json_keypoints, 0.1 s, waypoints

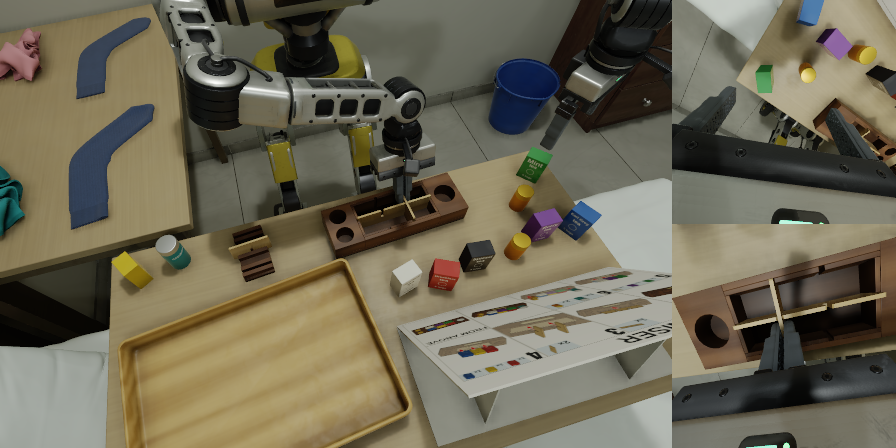R 392 116 830, 26 3 -97, 10 -99 0, 3. L 410 393 976, 0 0 -100, 48 -88 0, 110. Base. Camera 805 -78 1471, -51 7 -86, 21 98 -5
{"right": {"points": [360.9, 112.9, 946.0, 390.5, 127.6, 830.1, 392.9, 104.8, 830.1]}, "left": {"points": [409.4, 392.6, 1095.8, 440.7, 336.0, 975.7, 378.9, 450.4, 976.0]}, "base": [0.0, 0.0, 0.000]}

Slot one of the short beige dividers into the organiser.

{"right": {"points": [360.9, 112.4, 945.0, 389.5, 135.0, 829.1, 393.9, 97.3, 829.1]}, "left": {"points": [409.5, 392.7, 1095.8, 440.8, 336.1, 975.6, 379.0, 450.5, 976.0]}, "base": [-0.5, 0.0, 0.000]}
